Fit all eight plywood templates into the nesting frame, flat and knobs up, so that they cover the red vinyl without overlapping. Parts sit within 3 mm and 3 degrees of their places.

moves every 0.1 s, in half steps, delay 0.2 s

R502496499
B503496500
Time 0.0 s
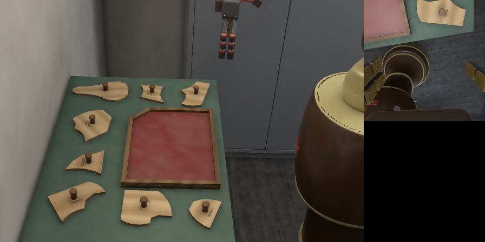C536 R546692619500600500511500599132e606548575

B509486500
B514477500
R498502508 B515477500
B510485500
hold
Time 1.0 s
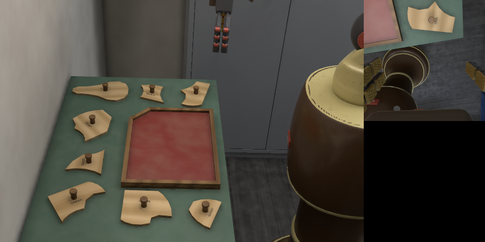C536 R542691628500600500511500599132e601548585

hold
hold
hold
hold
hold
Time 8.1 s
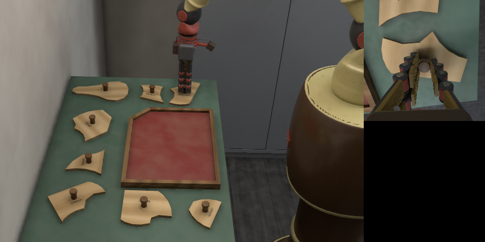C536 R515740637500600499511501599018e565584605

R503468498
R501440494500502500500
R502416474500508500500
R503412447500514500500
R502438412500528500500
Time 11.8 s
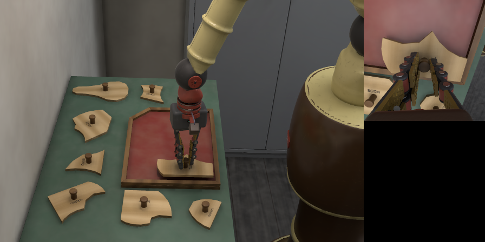C536 R515732529500600500598500520018e566572541

R503504501
R502506503
R502506503
R503506501
R504506499
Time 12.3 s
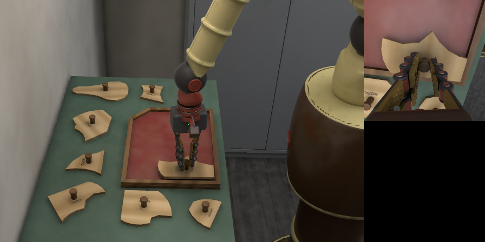C536 R515734529501600501598499520018e565573541

R506506498
R504506499
hold
hold
R503500501500500500540
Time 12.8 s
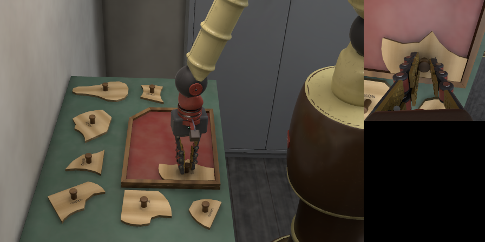C536 R516737529500600501598499520018e564575540

R503500501500500500540
R503500501500500500540
R503500501500500500540
R501496502500500500538
hold
hold
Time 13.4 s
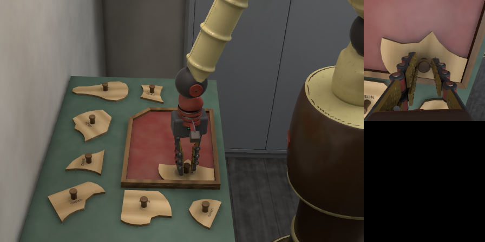C536 R516737528501600502598499520033e563575540

hold
hold
hold
R503492501
R503470498
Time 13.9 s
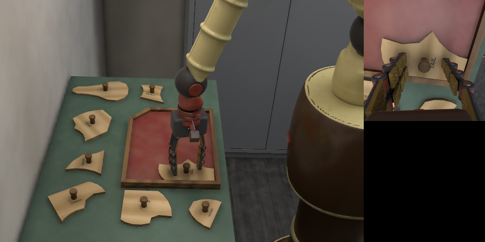C536 R516737529501600502598499520060e563575540

R507448488
R521444455
R532456419
R539476395
R540494390497500499500
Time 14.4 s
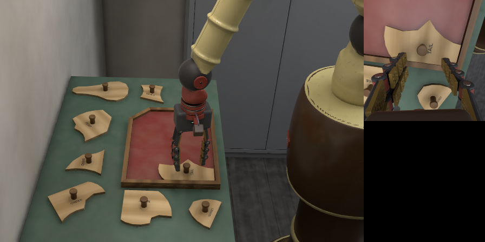C536 R519727519500600502598500520060e571568536

R536510402
R531518424
R521526455
R510526479497502499500
R504516495
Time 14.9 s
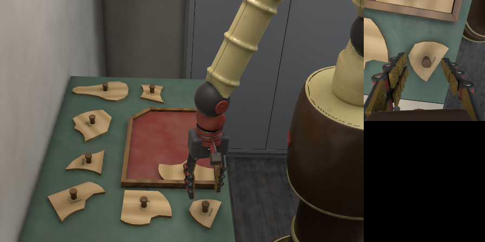C536 R527730495500600502598500520060e574571522

hold
hold
hold
hold
hold
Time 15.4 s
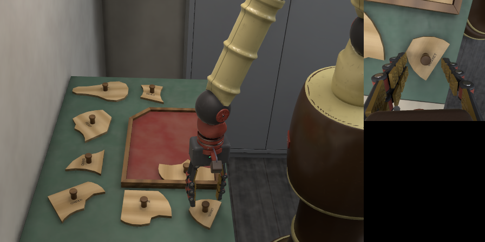C536 R527732494500600501598499519060e573572521

R503520501500500500460
R506540501500500500460
R506538501500500500460
R504522502
R504508502
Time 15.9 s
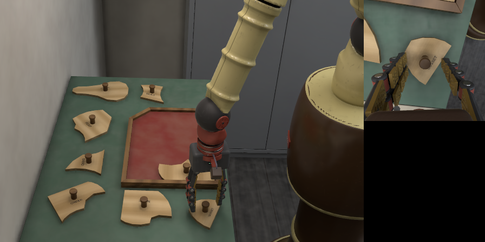C536 R528739494501600501598499519060e570577519

R504500502498500501460
R503496501498500501460
R502496503500500500460
hold
hold
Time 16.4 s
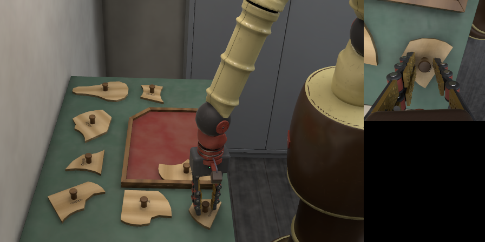C536 R528740494500600500598499519022e570578519

hold
R503492501
R503470501
R502442506498498501500
R502418528500492500500
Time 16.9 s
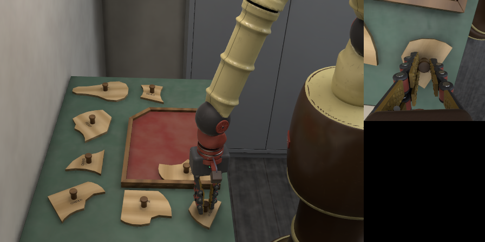C536 R528738494501600500598499519018e571576520

R502414554500488500500
R500442587500480500500
R498478612502474499500
R498498624502474499500
R496500625502474499500
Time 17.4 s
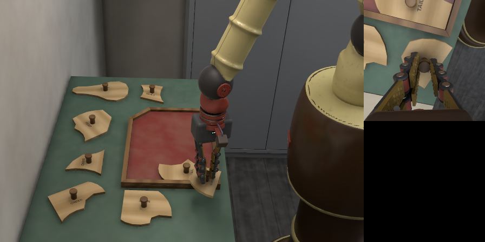C536 R528723512500600499594500534017e578564534

R499498625503472501500
R500502620503474501500
R502522597503484501500
R502542568
R500546536504498499500
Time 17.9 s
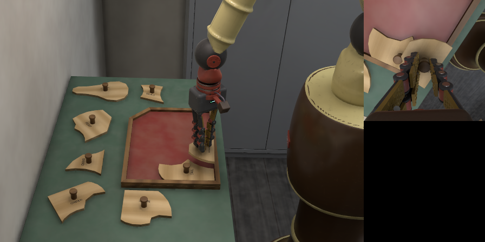C536 R527725542500600498585501553017e576563550

R501538512503498501500
R501520502
hold
hold
hold
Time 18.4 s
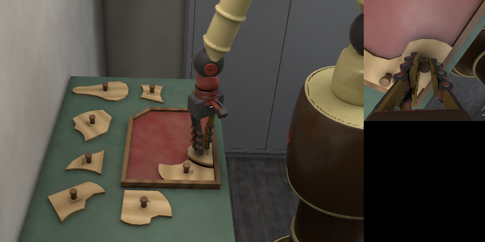C536 R527733547500600500584500554017e570568551

hold
R503502501
R504504502500498500500
R504506502
R504508502
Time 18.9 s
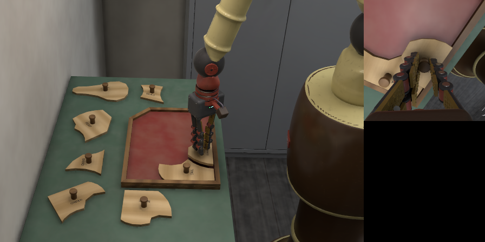C536 R527734547500600500584500555017e570569552

R506510501
R504508499
R503506498
R503506501
R503502501
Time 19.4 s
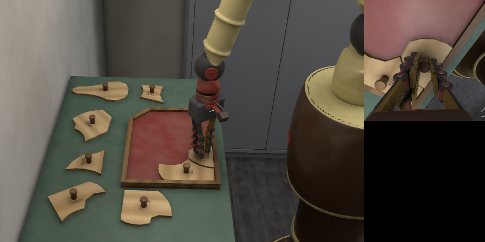C536 R528737546501600500584500555017e568571551

hold
hold
R504500502500500500540
R504500502500500500540
R504500502500500500540
R504500502500500500540
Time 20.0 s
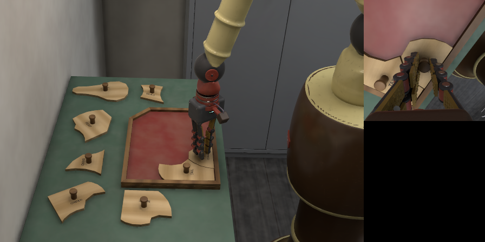C536 R528737546501600500584500555017e568571551

R501500502500500500540
R501496502500500500535
hold
hold
hold
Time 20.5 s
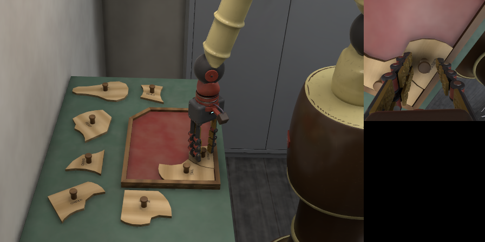C536 R528738546501600500584499555050e568571551

hold
R499482503
R496454505
R472440516498498501500
R434448534500492500500
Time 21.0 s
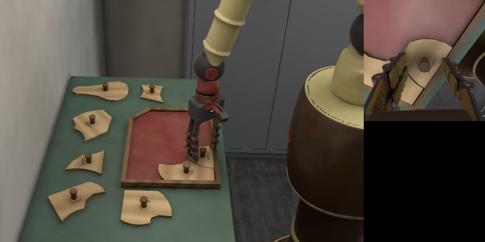C536 R527733547501600500584499555060e570568551

R398468549500484500500
R385488555500480500500
R383496556500480500500
R385496555501478502500
R386494556501478502500
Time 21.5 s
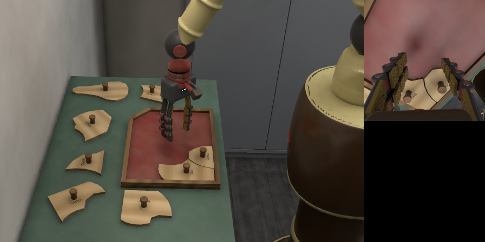C536 R501726559501600499575500566060e562572559

R388494555501478502500
R386496556501478502500
R386498556501478502500
R384498557499478503500
R385496555501480504500
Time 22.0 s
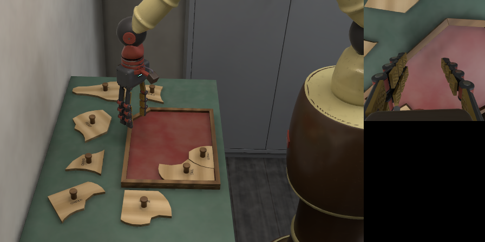C536 R469726574502600500559499580060e547587567

R393500552502482503500
R407510545502484503500
R433520533499490503500
R464526519499496503500
R488522508
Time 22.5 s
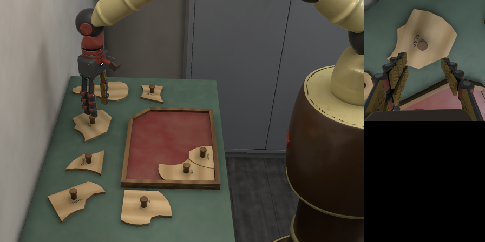C536 R442729587502600499546500589060e534609574

R500508500
R502498499
hold
hold
hold
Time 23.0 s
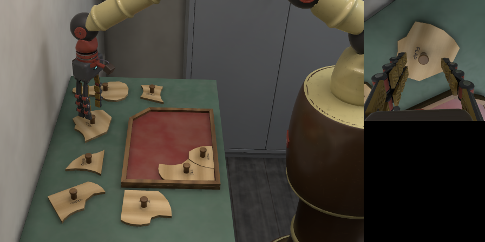C536 R441732588501600500546500589060e532613574

hold
R504496499
hold
hold
hold
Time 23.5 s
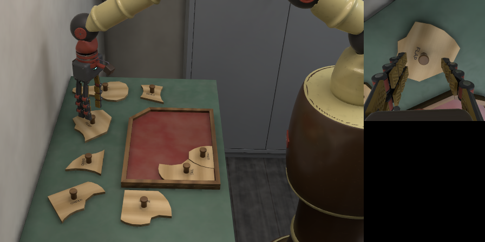C536 R441732588501600500546500589060e533612574

R502518499501498502460
R502540499501498502460
R504540499500500500460
R501522502
hold
R506498501500500500460
